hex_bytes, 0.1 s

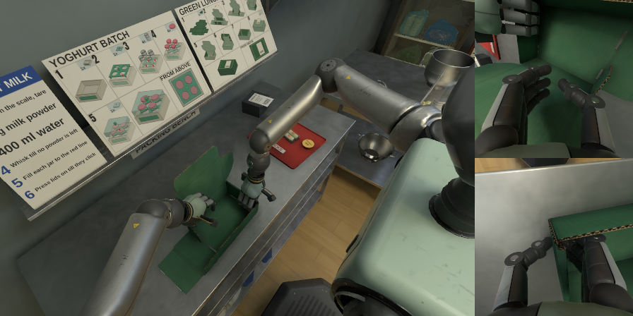R 22 858 507, -11 99 -10, -67 -15 -73, 5, tips 0 -10 142, 23 12 145, 0 13 145, -23 14 146. L -137 754 426, 24 83 51, -45 56 -69, 11, tips 0 16 144, 23 -13 146, 0 -13 146, -23 -13 146. Base. Camera 886, -3 76 65, 100 4 0

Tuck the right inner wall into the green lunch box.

800800800800800800FF180080080080080080080080080080080080080F7368A78C881D7E2F278007CB7F28008217F280081F7F280081D7F3800800800
